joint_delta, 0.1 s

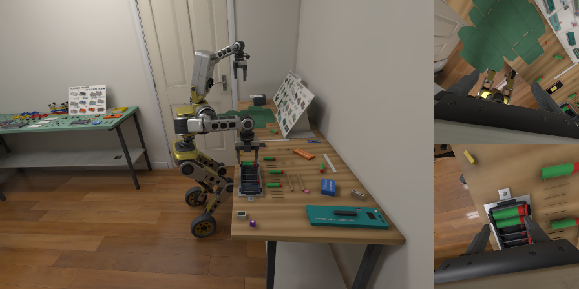R joints 64 133 -63 116 -71 89 -83, 158 -537 46, -1 0 -100, 94 -35 -1, 73. L joints 157 13 -119 70 -28 108 -119, 358 80 328, 0 0 -100, 21 -98 0, 110. Torso joints 231. Base. Camera -164 -1367 612, 18 87 -46, 96 -25 -9

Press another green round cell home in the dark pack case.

R507515490512500496495500 B500500500
